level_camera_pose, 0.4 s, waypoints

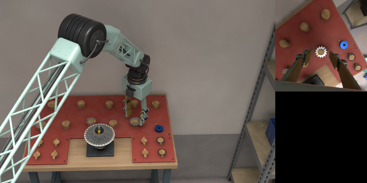R 24 1283 1298, -1 100 0, 78 0 -63, 78. Base. Camera 1343, 2 65 76, 100 -3 0
R506821575499600500578500437078 B500500500

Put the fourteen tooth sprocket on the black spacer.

R506825575500600500578500437078
